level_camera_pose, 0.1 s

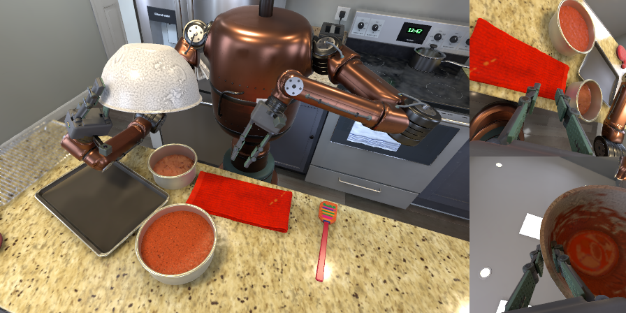R -280 307 525, 58 -80 -16, 68 36 64, 18. L 49 576 592, -47 83 -31, -88 -41 24, 37. Camera 712, 3 70 72, 100 -4 0
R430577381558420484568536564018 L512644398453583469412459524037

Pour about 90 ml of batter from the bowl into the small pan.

R433579380561424480559528576000
